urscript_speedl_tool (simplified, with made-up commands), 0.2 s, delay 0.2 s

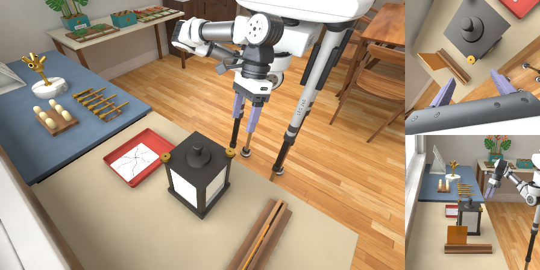R 110 364 414, -13 95 -29, -29 24 93, 80. Base. Camera 662, 0 71 70, 100 1 0

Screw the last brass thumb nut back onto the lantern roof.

speedl(in_tool([-0.058, 0.006, -0.067, 0.08, 0.16, -0.63]), a=5)
rq_move(69)
set_base([0.000, 0.000, 0.00])
